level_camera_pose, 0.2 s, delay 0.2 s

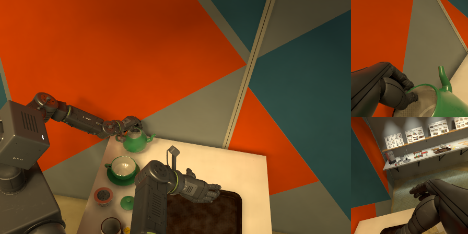R 175 852 631, 36 60 72, 86 9 -51, 81, tips 13 -10 103, 18 89 104, 3 90 105, -11 90 102, -24 88 86. L -33 1271 1212, 49 82 28, -51 53 -67, 0, tips 14 -33 104, 18 -43 105, 3 -43 105, -10 -39 101, -23 -41 92. Base. Camera 2092, 8 69 72, 99 -11 0
R544713408536560572586509449081t500500500i500500500m500500500r500500500l500500500 L492818553549582528449553433000t500500500i500500500m500500500r500500500l500500500 B500500500

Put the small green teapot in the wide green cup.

L488802537547585525444550434000t505465478i499519490m501510494r500502499
